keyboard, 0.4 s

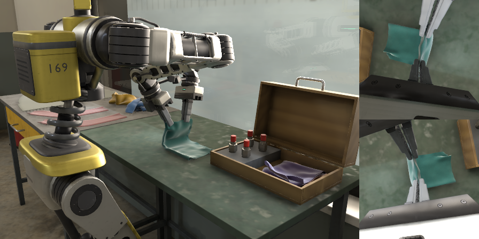R -43 349 1163, 41 89 19, 62 -12 -77, 4. L 17 353 1214, -14 95 -29, -62 15 77, 5. Base. Camera 1207, 0 28 96, 100 1 0

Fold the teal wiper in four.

R> d14 f17 s21 x4 L> d15 f16 s20 x5
